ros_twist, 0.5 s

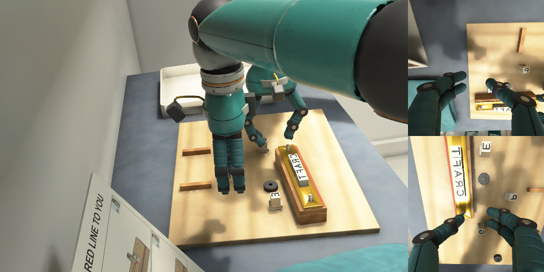R 478 -69 87, 0 2 -100, 98 18 1, 38, tips 0 -28 145, 12 26 146, -12 27 146. L 545 102 120, 0 3 -100, 4 -100 -3, 33, tips 0 26 146, 12 -25 147, -12 -24 146. Base. Camera 485 659 526, 15 -85 -51, -99 -10 -11

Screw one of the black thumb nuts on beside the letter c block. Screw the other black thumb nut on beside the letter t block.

right_twist: {linear: {x: 0.130, y: -0.242, z: -0.001}, angular: {x: -0.01, y: -0.04, z: -0.02}}
right_gripper: {position: 0.038}
right_thumb: {thumb_x: 0.000, thumb_y: 0.000, thumb_z: 0.000}
right_index: {index_x: 0.000, index_y: 0.000, index_z: 0.000}
right_middle: {middle_x: 0.000, middle_y: 0.000, middle_z: 0.000}
left_twist: {linear: {x: -0.094, y: -0.185, z: -0.072}, angular: {x: 0.00, y: 0.00, z: 0.15}}
left_gripper: {position: 0.033}
left_thumb: {thumb_x: 0.000, thumb_y: 0.000, thumb_z: 0.000}
left_index: {index_x: 0.000, index_y: 0.000, index_z: 0.000}
left_middle: {middle_x: 0.000, middle_y: 0.000, middle_z: 0.000}
cmd_vel: {linear: {x: 0.000, y: 0.000}, angular: {z: 0.000}}
